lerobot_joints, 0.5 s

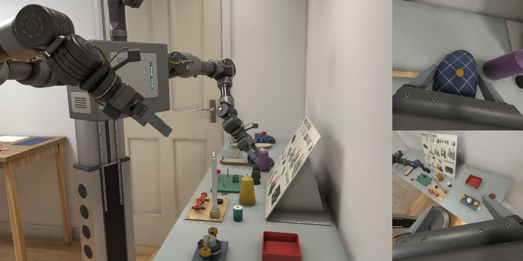R joints 88 64 -73 96 -65 30 -116, 556 -324 345, 22 71 -67, 94 -34 -5, 110. L joints 12 90 -83 118 23 -38 -86, 328 565 32, 60 20 -77, 32 -95 0, 96. Torso joints 813. Base. Camera 1089 -825 464, -62 76 -18, 78 63 -3
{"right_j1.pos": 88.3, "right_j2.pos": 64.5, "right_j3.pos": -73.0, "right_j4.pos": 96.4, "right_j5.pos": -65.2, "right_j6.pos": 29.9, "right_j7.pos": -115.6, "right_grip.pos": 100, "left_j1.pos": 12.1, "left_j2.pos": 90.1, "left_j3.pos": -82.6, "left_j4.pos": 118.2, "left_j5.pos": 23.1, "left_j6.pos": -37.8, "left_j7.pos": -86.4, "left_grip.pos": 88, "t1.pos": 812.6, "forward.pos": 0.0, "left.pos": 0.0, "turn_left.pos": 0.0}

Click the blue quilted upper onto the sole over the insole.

{"right_j1.pos": 88.3, "right_j2.pos": 64.5, "right_j3.pos": -73.0, "right_j4.pos": 96.4, "right_j5.pos": -65.2, "right_j6.pos": 29.9, "right_j7.pos": -115.7, "right_grip.pos": 100, "left_j1.pos": 12.2, "left_j2.pos": 90.1, "left_j3.pos": -82.6, "left_j4.pos": 118.1, "left_j5.pos": 23.0, "left_j6.pos": -37.8, "left_j7.pos": -86.3, "left_grip.pos": 98, "t1.pos": 812.6, "forward.pos": 0.0, "left.pos": 0.0, "turn_left.pos": 0.0}
